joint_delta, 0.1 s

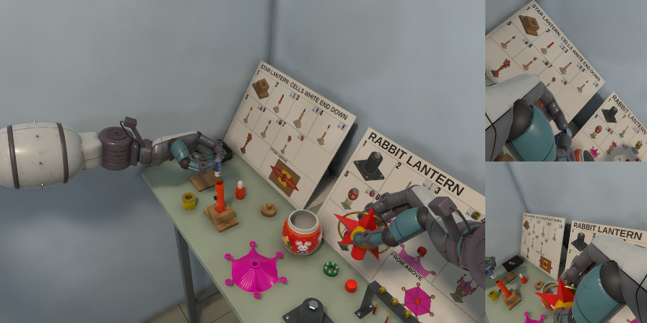R joints 37 61 -25 110 82 -47 39, 660 -254 273, -2 71 -71, 100 3 0, 28, tips 22 31 153, 29 80 154, 5 79 154. L joints 60 49 -67 84 151 -21 -5, 771 123 189, -3 -98 -21, -100 2 9, 0, tips 24 -44 134, 27 -72 136, 9 -55 80. Torso joints 545. Base. Camera 156 -290 770, 69 39 -61, 49 -87 0

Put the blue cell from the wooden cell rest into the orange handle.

R500500500500500500500485t502523494i500484495m501492497 L455484547496508495491500t502485492i503515492m500500500 B500500500
